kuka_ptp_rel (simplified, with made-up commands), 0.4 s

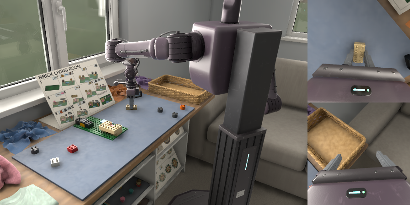R joints -22 4 10 135 -1 -72 12, 450 -315 157, 65 -18 -74, -26 -96 1, 110. L joints 79 40 -103 77 -69 -4 12, 524 243 31, -1 0 -100, 90 -45 0, 31. Torso joints 730. Base. Camera -782 768 683, 81 -42 -41, -45 -89 3

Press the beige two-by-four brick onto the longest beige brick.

R: PTP_REL {A1 -0.16, A2 0.05, A3 -0.04, A4 0.16, A5 0.05, A6 0.04, A7 0.04}
L: PTP_REL {A1 2.81, A2 8.28, A3 0.74, A4 10.19, A5 -2.34, A6 -0.89, A7 -1.63}
L: GRIP(0.0)
